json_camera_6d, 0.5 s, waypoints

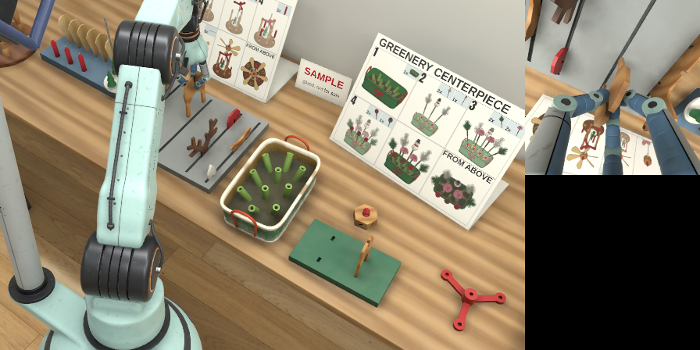R -178 -236 1519, -1 63 77, -83 -43 35, 1, tips 0 -12 146, 5 4 145, -6 4 145. Base. Camera 1161, 0 -63 -78
{"arm": {"position": [-0.178, -0.236, 1.519], "rotation": [-0.551, 0.644, -0.531, -0.834, -0.429, 0.346], "gripper": 0.001, "thumb": [0.000, -0.012, 0.146], "index": [0.005, 0.004, 0.145], "middle": [-0.006, 0.004, 0.145]}, "base": [0.000, 0.000, 0.000]}

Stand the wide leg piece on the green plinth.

{"arm": {"position": [-0.127, -0.245, 1.398], "rotation": [-0.547, 0.647, -0.530, -0.836, -0.385, 0.392], "gripper": 0.010, "thumb": [0.000, 0.006, 0.135], "index": [-0.014, -0.009, 0.130], "middle": [0.014, -0.009, 0.130]}, "base": [0.000, 0.000, 0.000]}
